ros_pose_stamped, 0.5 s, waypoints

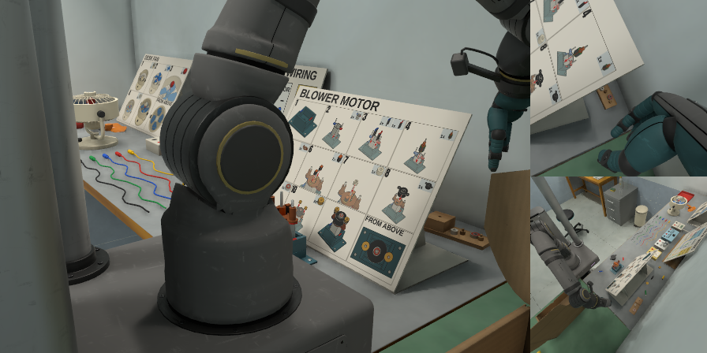R 495 -24 207, -21 -7 -98, 84 50 -21, 10, tips 13 24 104, 13 55 105, 5 36 63. Base. Camera -182 -400 411, 56 77 -30, 81 -58 -1
pose: {position: {x: 0.4954, y: -0.0241, z: 0.2067}, orientation: {x: -0.495, y: -0.862, z: 0.080, w: 0.073}}
gripper: {position: 0.0099}
thumb: {thumb_x: 0.0127, thumb_y: 0.0235, thumb_z: 0.1042}
index: {index_x: 0.0131, index_y: 0.0555, index_z: 0.1050}
middle: {middle_x: 0.0053, middle_y: 0.0365, middle_z: 0.0626}
base: {forward: 0.0000, left: 0.0000, turn_left: 0.000}

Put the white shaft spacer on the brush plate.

pose: {position: {x: 0.6238, y: 0.0288, z: 0.1045}, orientation: {x: -0.474, y: -0.852, z: -0.111, w: 0.193}}
gripper: {position: 0.0110}
thumb: {thumb_x: 0.0122, thumb_y: 0.0228, thumb_z: 0.1043}
index: {index_x: 0.0130, index_y: 0.0565, index_z: 0.1051}
middle: {middle_x: 0.0053, middle_y: 0.0365, middle_z: 0.0630}
base: {forward: 0.0000, left: -0.0001, turn_left: 0.000}
